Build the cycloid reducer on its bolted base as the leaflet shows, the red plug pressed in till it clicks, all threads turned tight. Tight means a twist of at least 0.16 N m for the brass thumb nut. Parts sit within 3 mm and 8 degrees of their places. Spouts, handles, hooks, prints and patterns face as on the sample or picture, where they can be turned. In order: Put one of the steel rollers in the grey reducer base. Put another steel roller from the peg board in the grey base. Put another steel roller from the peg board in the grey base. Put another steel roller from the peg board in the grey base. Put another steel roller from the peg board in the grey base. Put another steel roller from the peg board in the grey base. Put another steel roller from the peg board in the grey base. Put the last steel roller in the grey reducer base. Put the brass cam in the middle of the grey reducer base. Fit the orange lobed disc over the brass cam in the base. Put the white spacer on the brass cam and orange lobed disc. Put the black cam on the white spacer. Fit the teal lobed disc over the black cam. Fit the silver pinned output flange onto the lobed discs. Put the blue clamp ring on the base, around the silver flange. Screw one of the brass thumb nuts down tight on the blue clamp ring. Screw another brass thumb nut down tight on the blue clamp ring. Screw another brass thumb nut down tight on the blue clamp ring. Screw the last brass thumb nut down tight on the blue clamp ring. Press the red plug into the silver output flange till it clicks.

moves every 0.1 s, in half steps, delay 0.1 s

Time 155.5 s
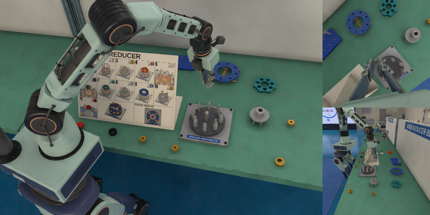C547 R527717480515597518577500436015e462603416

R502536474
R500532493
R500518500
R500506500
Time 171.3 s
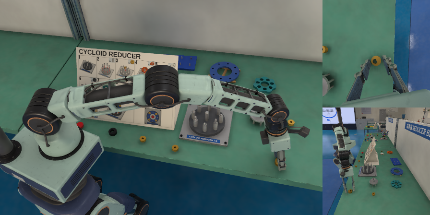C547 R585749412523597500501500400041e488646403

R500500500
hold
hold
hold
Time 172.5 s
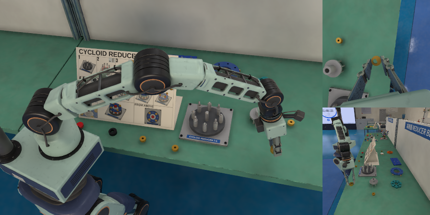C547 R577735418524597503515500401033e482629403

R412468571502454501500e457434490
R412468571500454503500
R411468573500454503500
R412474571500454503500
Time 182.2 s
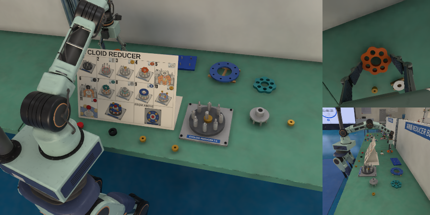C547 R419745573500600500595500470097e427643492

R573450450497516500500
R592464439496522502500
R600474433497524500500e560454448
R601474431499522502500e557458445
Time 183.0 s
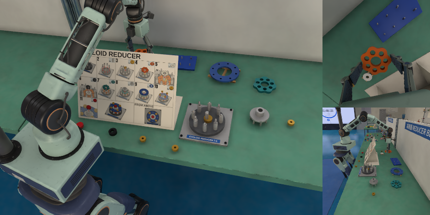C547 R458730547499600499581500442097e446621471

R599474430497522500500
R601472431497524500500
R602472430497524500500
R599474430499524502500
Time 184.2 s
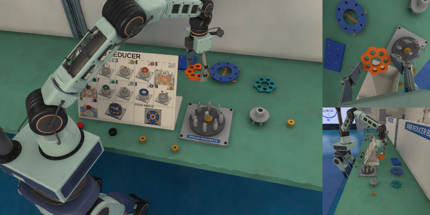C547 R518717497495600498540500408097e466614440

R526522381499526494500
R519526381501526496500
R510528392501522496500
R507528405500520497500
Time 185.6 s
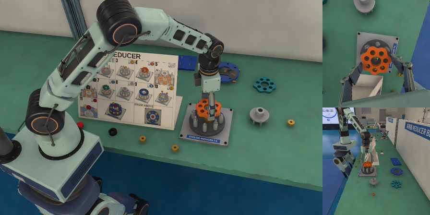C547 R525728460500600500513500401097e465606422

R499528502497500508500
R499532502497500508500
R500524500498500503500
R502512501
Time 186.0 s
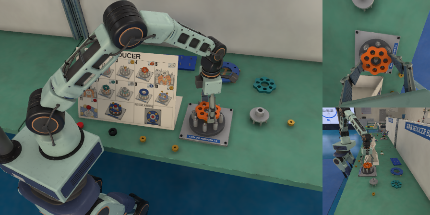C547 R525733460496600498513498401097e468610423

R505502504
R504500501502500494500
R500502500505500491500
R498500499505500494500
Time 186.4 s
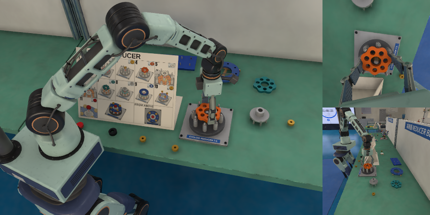C547 R525735460497600498513498401097e469611424

R498500499
R498500499500500500500
R499500502
hold
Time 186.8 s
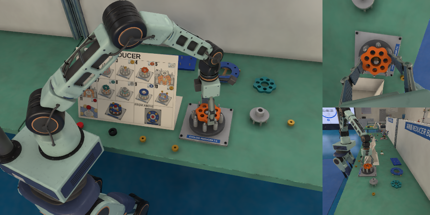C547 R525735460500600500513500401097e468609423

hold
hold
hold
R498500499
R498502499
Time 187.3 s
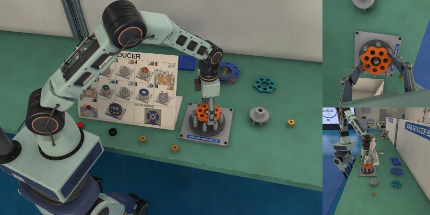C547 R525735460500600500513500401097e468609423

R500504500
R500506500
R500506500
R500508500
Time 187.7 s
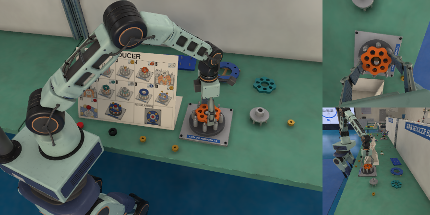C547 R525736460500600500513500401097e468610423

R500510500
R500510500
R500510500
R500510500
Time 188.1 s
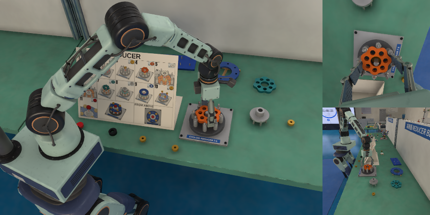C547 R525738460500600500513500401097e469611423

R500510500
R500510500
R500510500
R500510500
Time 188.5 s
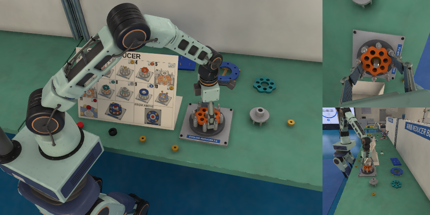C547 R525741460500600500513500401097e470612424

R500500500
hold
hold
hold
hold
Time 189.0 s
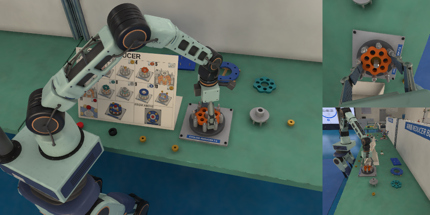C547 R525741460500600500513500401097e470612424

hold
R498500499
R497500500
R500500500
R504500501
R504500498
hold
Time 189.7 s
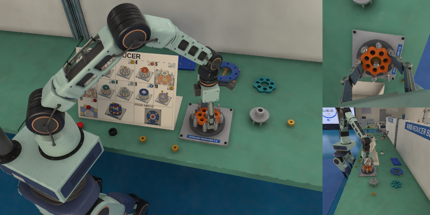C547 R525741460500600500513500401097e470613424

R497502498
hold
R497502500
hold
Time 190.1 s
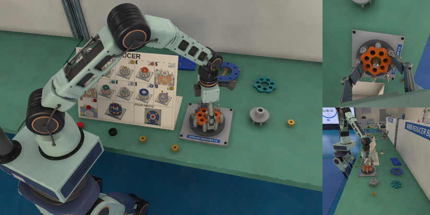C547 R525741460500600500513500401097e470612424

R502498501
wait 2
R500500500
hold
R500504500
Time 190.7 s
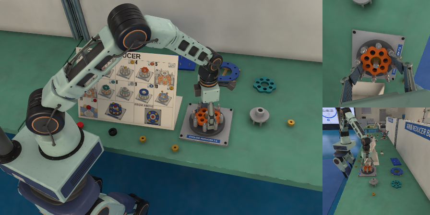C547 R525741460500600500513500401097e470613424

R500508500
R500510500
R500510500
R500510500
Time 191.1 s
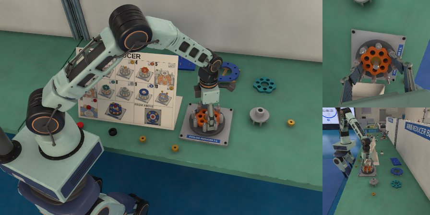C547 R525743460500600500513500401097e471613424

hold
R500498500
hold
hold
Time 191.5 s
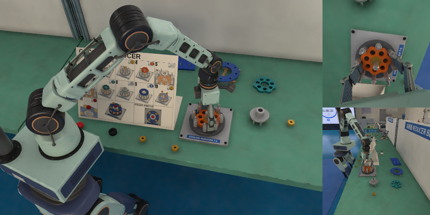C547 R525744460500600500513500401097e471614424

R500500500
hold
hold
R500500500500500500515
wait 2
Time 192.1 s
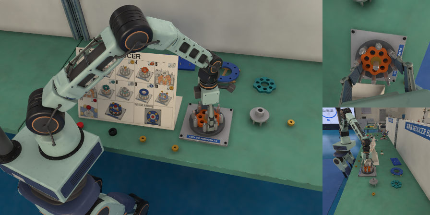C547 R525744460500600500513500401102e471614425

hold
R500498500
R500478500
R500452500
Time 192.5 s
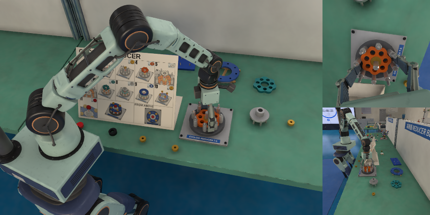C547 R525743460500600500513500401112e471614425

R500422500
R498406503500498500497
R498412526499498502500
R494440554498498503500
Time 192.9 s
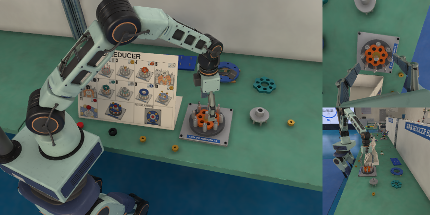C547 R525726461501600500514500401110e465606423

R493462585498498506494
R488474607498496506488
R484482619
R480486618498496503493e508534559
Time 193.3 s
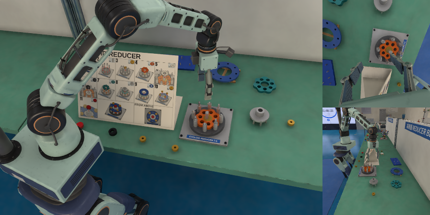C547 R523718480497600498516499401097e463607430

R466492613498496503500
R453502607500496503492
R434512598
R421520583501498498494
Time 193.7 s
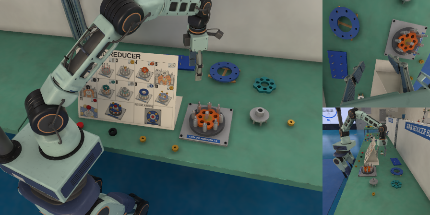C547 R514717504495600497518498402083e464614444

R405526568501498498500
R399526556501498498494
R395526545e464482520
R391526543503498500494e464482518
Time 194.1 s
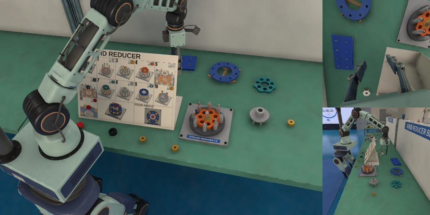C547 R493722518496600497520498402072e456612453

R392526538504498498500e461482521
R391524537e458484526
R389526536501500498500e458490528
R386526536
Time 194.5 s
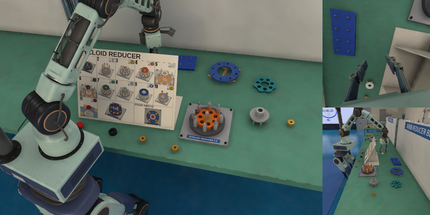C547 R470728526498600499520499402066e448609458

R387526532501500498500
R391526530501502498497
R392526528
R392528526
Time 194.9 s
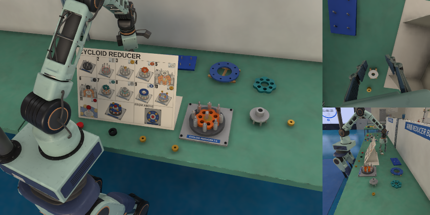C547 R445734533499600499520499402064e437608465

R405526523503500500500
R418524518
R446526511
R475528506500500500500e495516516
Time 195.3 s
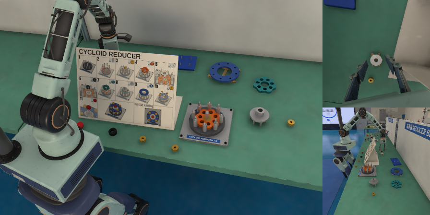C547 R426739537500600500519500402063e427609472

R493520502e504512508
Re504504501
hold
hold
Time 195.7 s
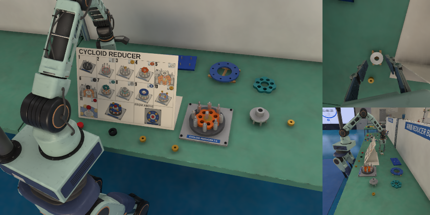C547 R424743537500600500519500402063e427612474

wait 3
R501510498
R501522498
R500524497
R500520500500500500494
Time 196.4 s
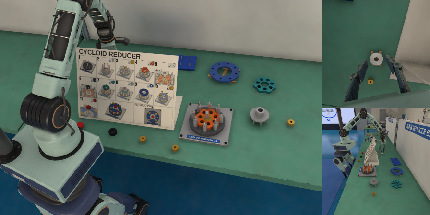C547 R424745537500600500519500402063e427613475

R500512500
R500506500
hold
R500500500500500500487
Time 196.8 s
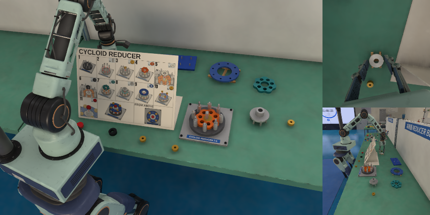C547 R424748537500600500519500402058e427614476

R500500500
hold
R500500500500500500494
R500498500
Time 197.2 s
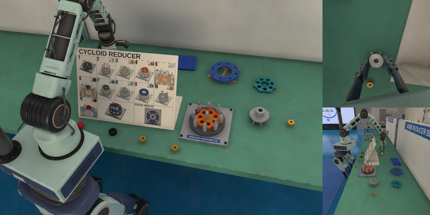C547 R424748537500600500519500402048e427614476

R500480500
R503460502
R525452514
R545460524
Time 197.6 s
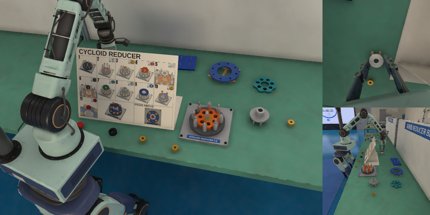C547 R424744537500600500519500402048e427612474

R546476525
R532492517
R515500509
hold
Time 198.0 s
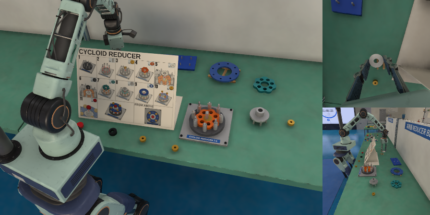C547 R433738542499600500519500402048e430613473

R500500500501500498500
hold
hold
hold
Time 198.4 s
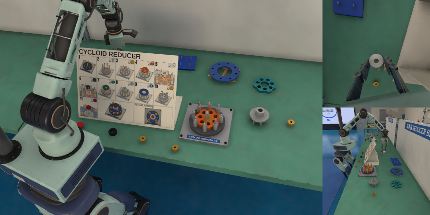C547 R433738542500600500519500402048e430613473

B500498501
B501494503
B501490504
B502486506
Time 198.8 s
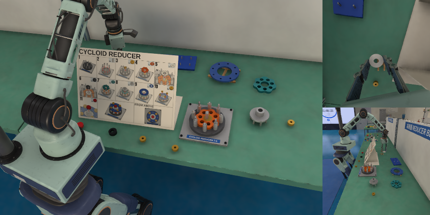C547 R434738542500600500520500402048e431613473

B502482508
B503478510
B503475511
B504472512
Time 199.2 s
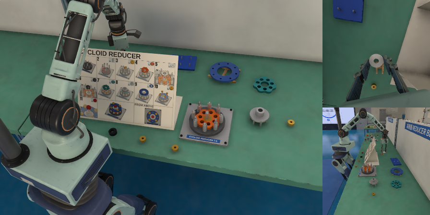C547 R438738540500600500522500403048e436613471

B504469513
B504467514
B504464516
B505464516
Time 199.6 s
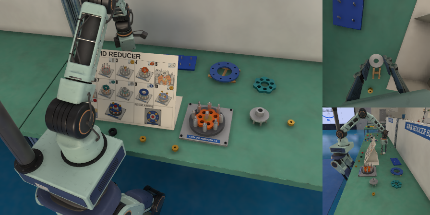C547 R445738537500600500526500404048e446613468

B505462517
B505462516
B505462517
B505462517
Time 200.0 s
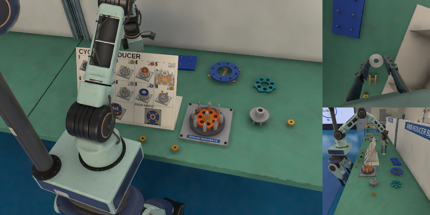C547 R454738533500600500531500405048e458613465

B505463516
B505464516
B505465515
B504468514
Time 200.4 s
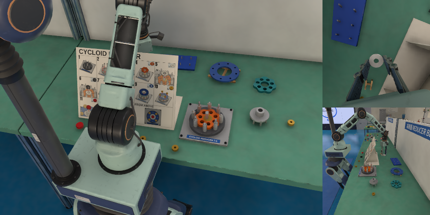C547 R463738530500600500536500407048e470613462

B504470513
B504473512
B503476511
B502479509
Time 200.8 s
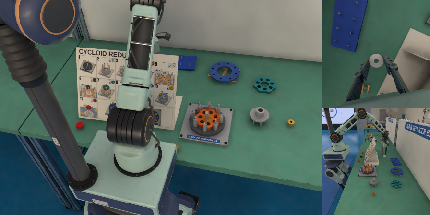C547 R470738528500600500539500408048e480613461

B502483507
B502487506
B501491504
hold
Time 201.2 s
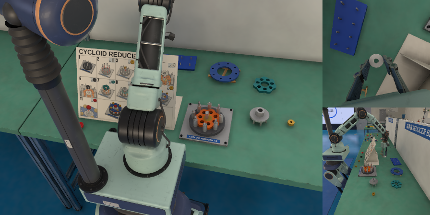C547 R474738527500600500541500409048e486613460

hold
hold
hold
hold
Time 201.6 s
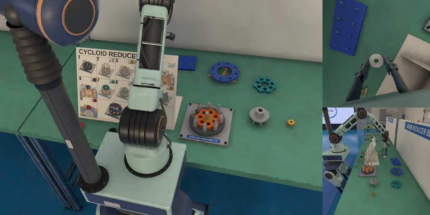C547 R474738527500600500541500409048e487613460

R504480499
R515460493500502500500
R543454480498504501500
R572460467497506503500
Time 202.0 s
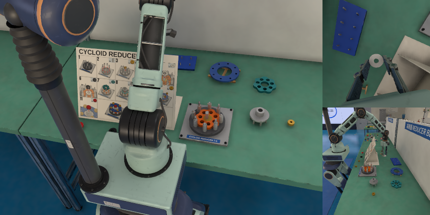C547 R476733526500600500541500409048e487610457

R594462460497508503500
R600460455497510503500
R602460451497510503500
R602460448497510503500
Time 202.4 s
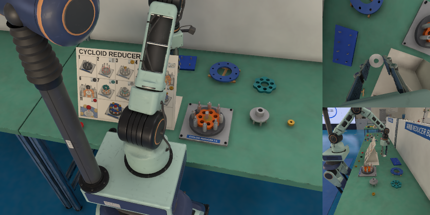C547 R496724518498600499535500406048e495603448

R596464437497510503500e538472446
R584470426498510501500e530470442
R566482413500510500500
R550494400499512498500
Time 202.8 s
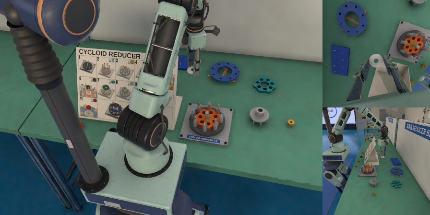C547 R516717503496600499528500404048e503597436

R535506388499512498500
R523516386500510497500
R514524385500510497500
R511530387499510496500
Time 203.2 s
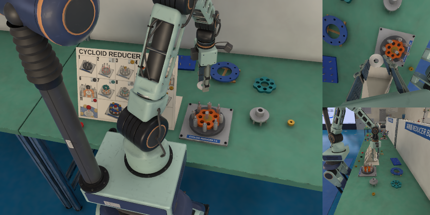C547 R523719479498600500519500402048e501589422

R509532410499510496500
R505532434
R502532465499504498500
R501530486
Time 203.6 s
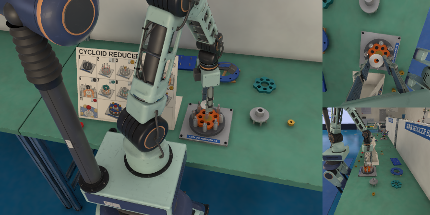C547 R525726461500600500514500401048e498586415

R502518499
R500506500
hold
hold
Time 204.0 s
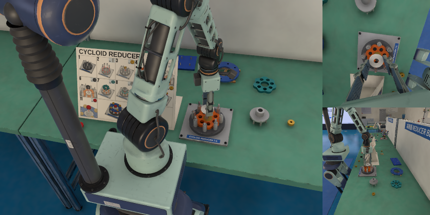C547 R525729461500600500513500401048e500587417

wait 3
R499508496498500501500
R499514493
R501518494
R500520497
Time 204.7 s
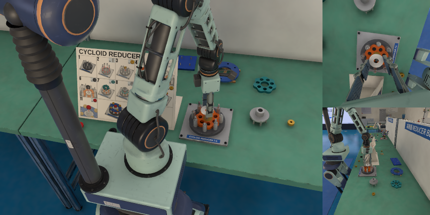C547 R525730460500600499513499401048e501587418

R500530500
R500540500
R500536500
R500524500
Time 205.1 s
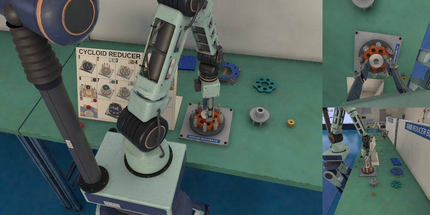C547 R525737460500600499513499401048e505590422

R500512500
hold
hold
R500500500
